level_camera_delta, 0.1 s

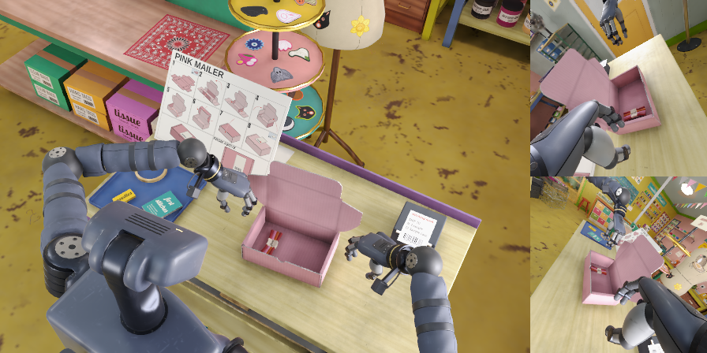R 245 1164 703, -10 98 14, -59 -17 79, 46, tips 15 17 124, 24 77 125, 6 78 125, -10 40 66, -22 39 59. L -63 1199 895, 0 100 0, -100 0 9, 31, tips 15 -24 124, 24 -69 125, 6 -70 125, -10 -40 66, -22 -39 59. Base. Camera 2190, 1 76 64, 100 -1 0

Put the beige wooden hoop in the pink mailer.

R501500500500500500499t500500500i499500500r500500500l500500500 L452502525500483500501t500500500i500500500m500500499r500500500l501500500 B500500500
